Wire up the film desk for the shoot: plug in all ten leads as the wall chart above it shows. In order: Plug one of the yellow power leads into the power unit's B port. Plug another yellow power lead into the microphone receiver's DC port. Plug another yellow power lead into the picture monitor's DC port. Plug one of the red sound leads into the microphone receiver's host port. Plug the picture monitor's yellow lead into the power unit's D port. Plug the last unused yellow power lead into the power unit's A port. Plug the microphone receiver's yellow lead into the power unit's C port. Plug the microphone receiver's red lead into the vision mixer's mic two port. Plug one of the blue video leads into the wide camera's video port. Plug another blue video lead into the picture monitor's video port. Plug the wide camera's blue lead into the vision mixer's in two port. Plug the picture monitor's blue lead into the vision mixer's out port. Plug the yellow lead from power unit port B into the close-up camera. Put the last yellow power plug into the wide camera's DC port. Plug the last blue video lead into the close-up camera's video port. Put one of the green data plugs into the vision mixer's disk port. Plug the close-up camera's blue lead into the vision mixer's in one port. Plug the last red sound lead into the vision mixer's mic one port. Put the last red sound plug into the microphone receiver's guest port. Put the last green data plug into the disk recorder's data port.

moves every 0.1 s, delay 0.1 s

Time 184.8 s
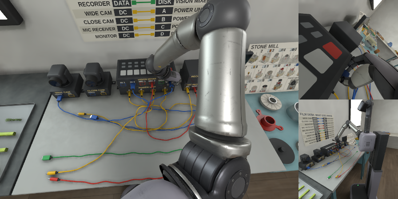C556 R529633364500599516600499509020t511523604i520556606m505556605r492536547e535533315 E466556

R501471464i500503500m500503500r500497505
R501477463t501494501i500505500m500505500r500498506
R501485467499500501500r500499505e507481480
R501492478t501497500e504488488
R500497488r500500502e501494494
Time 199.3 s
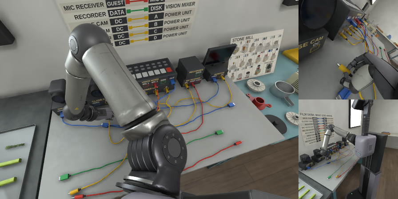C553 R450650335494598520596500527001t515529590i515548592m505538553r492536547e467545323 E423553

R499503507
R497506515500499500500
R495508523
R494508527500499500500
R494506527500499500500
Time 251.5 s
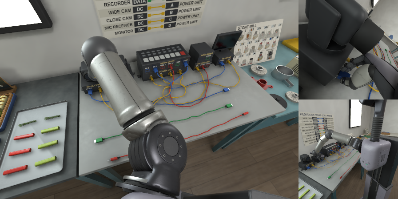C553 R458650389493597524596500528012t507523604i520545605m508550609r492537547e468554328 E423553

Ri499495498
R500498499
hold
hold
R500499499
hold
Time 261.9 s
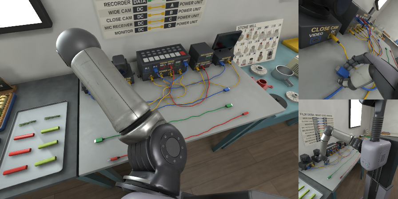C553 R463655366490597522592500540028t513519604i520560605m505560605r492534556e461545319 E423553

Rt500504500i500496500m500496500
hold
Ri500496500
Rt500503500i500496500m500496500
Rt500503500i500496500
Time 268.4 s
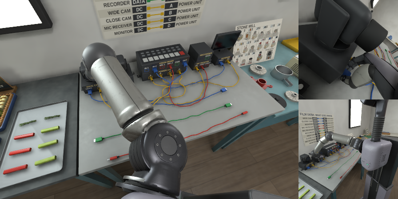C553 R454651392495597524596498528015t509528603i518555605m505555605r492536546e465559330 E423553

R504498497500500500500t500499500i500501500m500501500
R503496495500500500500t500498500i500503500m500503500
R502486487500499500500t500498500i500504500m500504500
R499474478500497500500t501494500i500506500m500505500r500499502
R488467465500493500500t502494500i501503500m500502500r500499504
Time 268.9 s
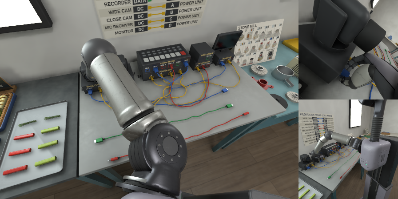C553 R456650389495597524596498528021t509524604i518558606m505558605r492536546e468555327 E423553

R476466455500489500500t502497501i501499500m500499500r500499505e492458473
R465471449500486500500t502500501r500499505
R459476446500485500500i501498500r500499504
R456480446500485500500m501499500r500499504
R455481446499484500500t501500500
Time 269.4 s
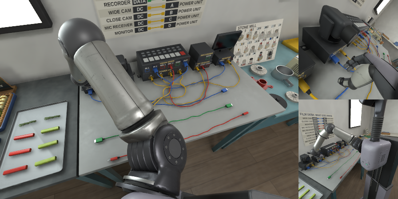C553 R446637372490597523591499542026t512520605i519559606m505559605r492535553e464539317 E423553

R454481446499484500500
R455482448499484501500e488485469
R461484454500485501500
R469487463500487500500
R481492477
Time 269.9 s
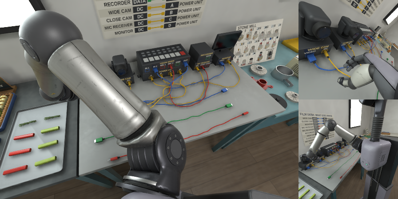C553 R427630350485597520578500562026t512520605i520559606m506558605r492534555e459532305 E423553

R492496489499496500500
hold
R500499498
hold
hold
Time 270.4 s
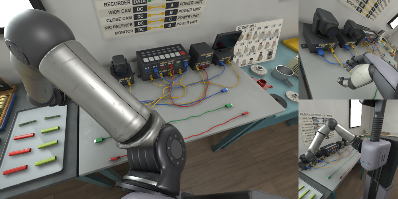C553 R422628345484597518574500568026t512520605i520559606m506558605r492534555e458530301 E423553

B497499496
B489495484
B478489467
B467484451
B459481440
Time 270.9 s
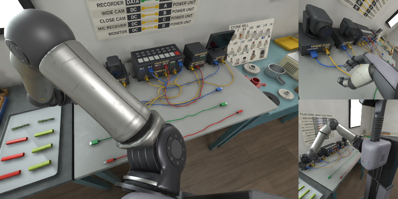C553 R423628345484597518574499567026t512520605i520559606m506558605r492534555e461530302 E423553

B454480435
B454480435
B458481439
B466484449
B476489463
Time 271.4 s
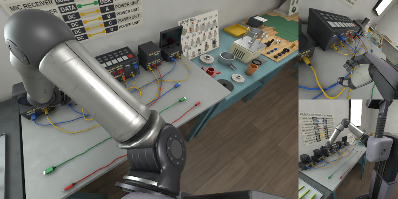C553 R421628344483597518574500568026t512520605i520559606m506558605r492534555e457530301 E423553

B487494481
hold
hold
hold
hold
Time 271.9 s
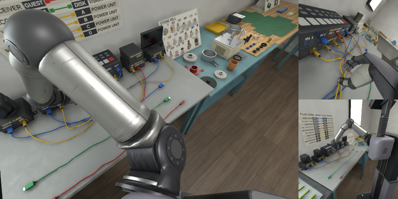C553 R422628344484597518574500568026t512520605i520559606m506558605r492534555e459530302 E423553

hold
hold
hold
hold
hold
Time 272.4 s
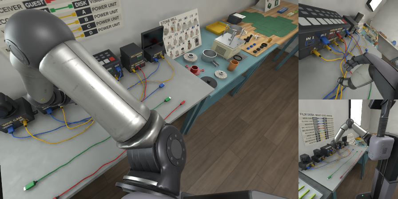C553 R422628345484597518574500568026t512520605i520559606m506558605r492534555e458530302 E423553

hold
E503499
E521493
E550485
E579477
E594473
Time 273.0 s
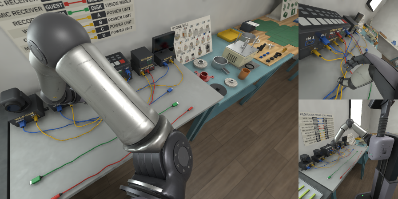C550 R442629355487597520584500554026t512520605i520559606m506558605r492534555e470531307 E433550

E588475
E561483
hold
hold
hold
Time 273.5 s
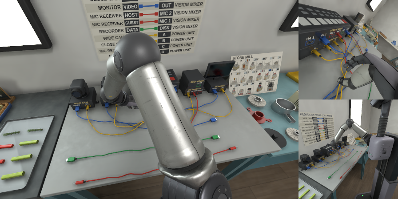C545 R483631366494597523597500526026t512520605i520559606m506558605r492534555e495533311 E451545

hold
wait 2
R489501488500492500500
R478503477499484500500
R466505466499476499500
R460506461499472499500
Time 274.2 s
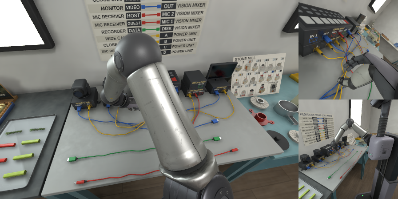C545 R481631364492597523595500532026t512520605i520559606m506558605r492534555e494532310 E451545

R456507459499470499500
R454507459498470499500e477496476
R451508458498470499500
R449508458498470499500
R447509458498469499500
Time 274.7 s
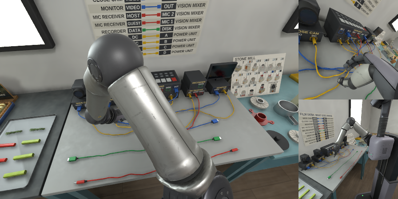C545 R460635346485598515571500571026t512520605i520559606m506558605r492534555e484530299 E451545

R446509459499469499500
R446509460499469499500e477507479
R446508460499470499500e478508479
R447509461499470498500
R449509462500470498500
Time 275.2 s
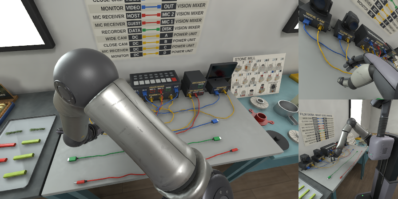C545 R438639329483598506533500594026t513520605i520559606m506558605r492534555e474533291 E451545

R451510463500469499500e487514497
R454512465500470499500e489516502
R462516471500475499500e490520508
R472520478500481499500e490522510
R483516487500488500500
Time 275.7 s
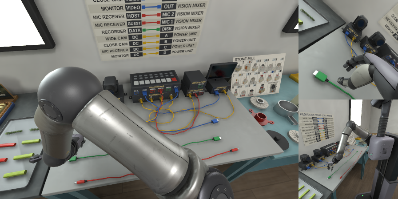C545 R420644316484599500495500600026t513520605i520559606m506558605r492534555e470538290 E451545

hold
hold
hold
hold
hold
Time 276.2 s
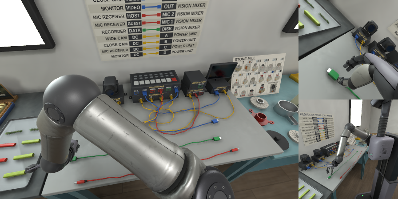C545 R415648313484599498484500599026t513520605i520559606m506558605r492534555e468543292 E451545

hold
R501500500
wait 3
R497506498500501500500
R493512497
R492519497
R493521498500501500500e492522506
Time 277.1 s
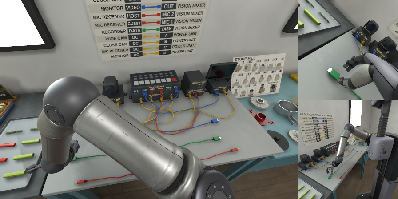C545 R415650313484599498485500599026t513520605i520559606m506558605r492534555e467544292 E451545

R496520498e495521510
R498516499e498518511
R499510499
hold
hold
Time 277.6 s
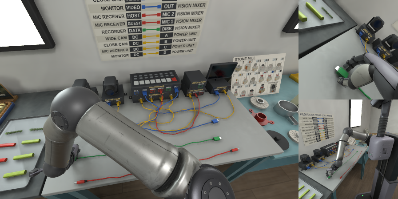C545 R413657312485599498486500599026t513520605i520559606m506558605r492534555e465552295 E451545

Rt500505500i500495500m500496500
Ri500494500m500495500
Rt500505500i500494500
Rt500505500i500494500m500495501
Rt500505500i500493500
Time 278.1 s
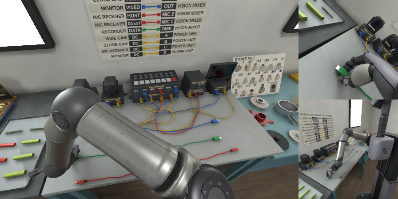C545 R413657312484599498486500599017t513524605i520554606m506554605r492534555e465552295 E451545

Rt500501499i500498499m499500500
Rt501510497i499495498m499497498r500500499
Rt502519493i498492496m499493496r500500497
Rt503524491i498488496m500490496
hold
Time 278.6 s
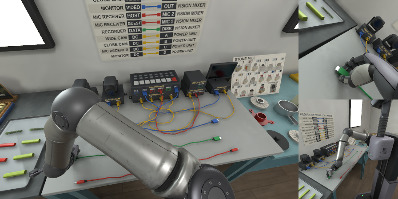C545 R413657312484599498486500599013t512526604i520551606m505552605r492534554e465552295 E451545

Ri498488496r500500498
Rr500500498
Rm499490496r500500498
hold
Rr500500498
R503492501500501500500
R508477504500504500500
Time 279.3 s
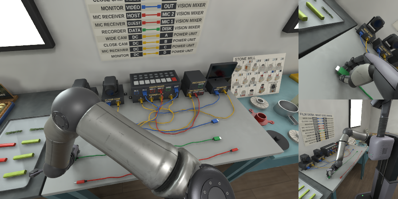C545 R413657312484599498486500599012t512526604i520551606m506552605r492534550e465552295 E451545

R518461510500508500500i498488495r500501498
R531452517500513500500
R543450524500518500500
R551453528500521500500
R556459532500522500500r500501499
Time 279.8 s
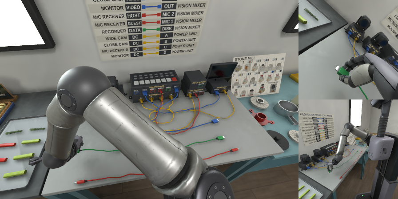C545 R423641319484599500502500600012t512526604i520551605m506552605r492535547e477536298 E451545

R559464533500523499500
R562469535500524499500
R563474535500524499500
R564479536500523500500e542481509
R565483537500523500500
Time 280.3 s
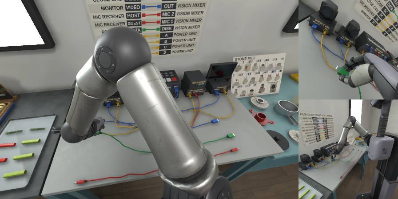C545 R448627333485599506535500594012t512526604i520551605m506552605r492536546e496525303 E451545

R565487537500523499500
R565491537500522499500
R565494537500522499500
R566497537500522500500
R566500537500522499500
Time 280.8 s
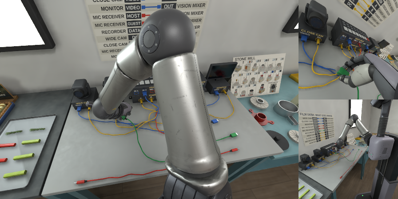C545 R473623348487599509560501580012t512526604i520551605m506552605r492536546e509523306 E451545

R566503537501523499500
R565506537501523499500t504522491
R565509537501524499500
R564511538500524500500
R564513538500525500500
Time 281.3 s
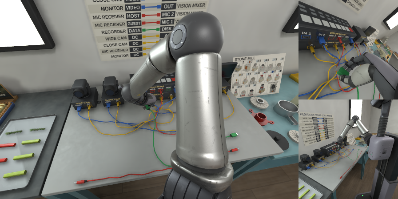C545 R501625364491599513583500556012t513526604i521551605m506552605r492536546e522525311 E451545

R563516538500525499500
R561519538501525499500
R552520537501522499500
R540520533501518499500
R526516525501512499500
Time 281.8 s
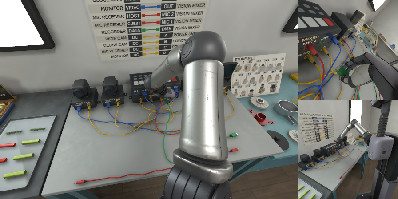C545 R529633382496599515598500520012t513526604i521551605m506552605r492536546e530539322 E451545

R513509514
R505503505
hold
hold
hold
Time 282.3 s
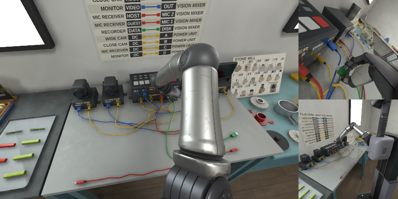C545 R534637387498599516599500513012t513526604i521551605m506552605r492536546e531543324 E451545

hold
hold
R498499498
hold
hold
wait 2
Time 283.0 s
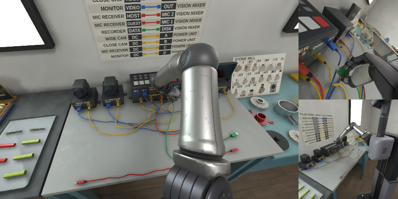C545 R533637387498599516599499513012t513526604i521551605m506552605r492536546e530543324 E451545

R499500507
R499500516499500500500
R498501524
R498501528
R498501528
R497500526
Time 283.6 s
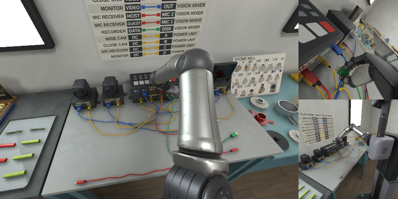C545 R533637394498599515599500513012t513526604i521551605m506552605r492536546e529548327 E451545

R497499522
R497499517
R498499512
R498499508
R499498506
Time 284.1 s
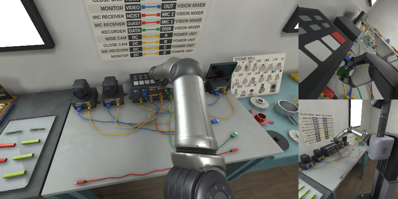C545 R532638403498599515599500513012t513526604i521551605m506552605r492536546e526556330 E451545

R498498505
hold
Rt505521492m499489495
hold
hold
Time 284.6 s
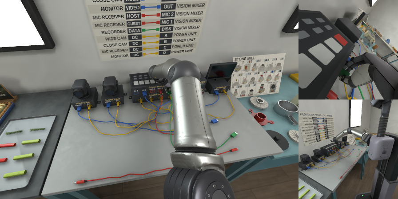C545 R532637405498599515599500513012t512526604i520551605m506552605r492536546e525558331 E451545

R496500504t506529487i497484494m499486493
R493500506t507531485i497483493m499485492
R491500508
R490500510
R489500511
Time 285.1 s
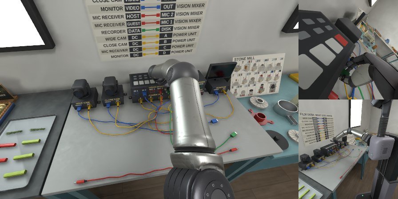C545 R531638406499599515599499512011t512527604i522550605m507552605r492536546e524559332 E451545

R488500512t505531485i495484493m498486493
R489501510
R489501509
hold
hold
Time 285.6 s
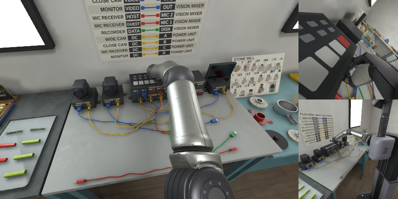C545 R530638408499599514599499511011t510529603i519553606m506553605r492536546e521562333 E451545

hold
R497500502500499501500t505522490i499485495m498488495
R502499498500500501500t502508498i500495499m499495499
R503499496t500499500i500501500m501500500
R503497494500500500500t500498500i500502500m501502500
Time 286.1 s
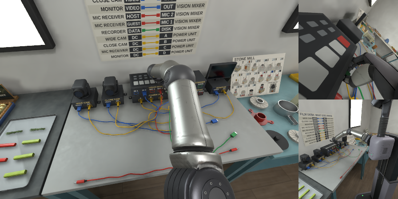C545 R531638407499599514599499511013t509528604i519554606m505554605r492536546e523562332 E451545

R506488487500503500500t500498500i499503500m501503500
R512478478500508500500t500497500i499504500m500504500e512474492
R523476470500516500500t501493500i500505500m500505500r500499504e516472490
R533481466500523500500t502495500i501503499m499502500
R540490466500528500500t502495500i502502499m499501500r500500505
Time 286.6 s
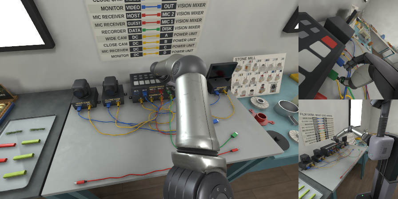C545 R536632400500599515600500500025t510522604i518559606m506559605r492535548e528553329 E451545

R543497468500531500500r500499505
R546501468500532500500t501499500
R547502468500531500500r500499503
R549502467500531500500
R549503467500531500500
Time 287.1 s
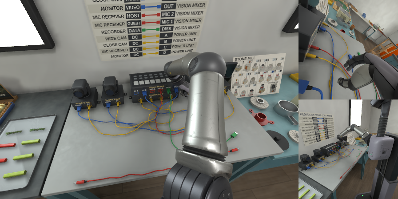C545 R555631386506599514590500457028t512519604i520560605m506560605r492534555e538549326 E451545

R549506467500531499500r500500501e522506495
R549509467499531499500e520509496
R547512468500531500500
R546515470500531500500
R543521471500531500500
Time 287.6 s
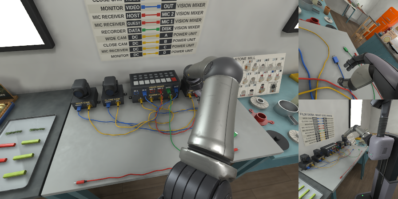C545 R576634373511599510562501422028t512519604i520560605m506560605r492534556e548551323 E451545

R541527473500530499500
R532531478500525499500
R524530483500519499500
R513521490
R506511494
